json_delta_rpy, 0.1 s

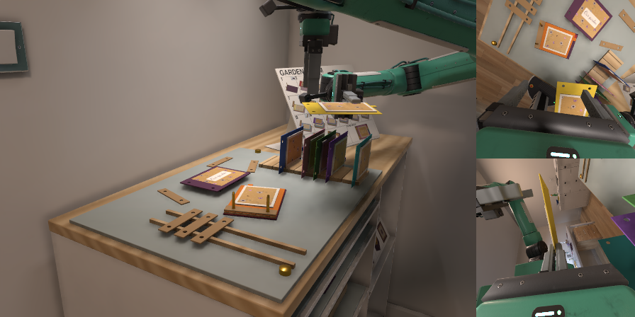R 408 95 207, -61 79 -6, 4 -5 -100, 4. L 445 245 260, 0 0 -100, 53 -85 0, 110. Base. Camera 94 936 335, 59 -76 -29, -79 -61 0

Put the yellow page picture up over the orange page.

{"right": {"position": {"x": -2.1, "y": 0.4, "z": -0.6}, "rotation": {"roll": 0.5, "pitch": 0.5, "yaw": -0.5}, "grip": 0.00}, "left": {"position": {"x": -7.9, "y": -20.9, "z": -0.2}, "rotation": {"roll": 0.1, "pitch": -0.1, "yaw": 1.0}}}
